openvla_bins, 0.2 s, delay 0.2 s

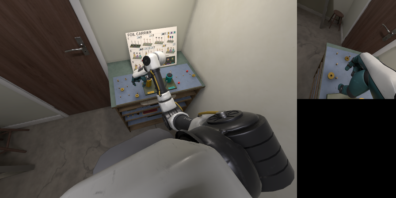R -62 -95 691, -2 60 80, -99 -14 8, 26, tips 15 18 124, 16 75 126, 6 43 74, -10 40 66, -21 39 59. Base. Camera 672, 0 -52 -86

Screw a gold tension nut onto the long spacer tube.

125 141 145 135 123 121 69 128 128 128 128 128 128 128 128 128 128 128 128 128 128 128 128 128 128
